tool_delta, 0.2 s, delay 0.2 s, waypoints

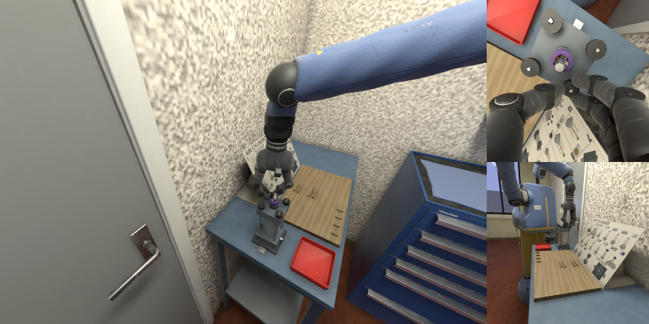R 95 422 446, 0 100 1, -99 0 11, 9, tips 0 -15 176, 15 15 178, -15 17 178. Base. Camera 619, 0 55 83, 100 0 0

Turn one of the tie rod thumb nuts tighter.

R499499500500500537491t500532482i500477489m500473487 B500500500
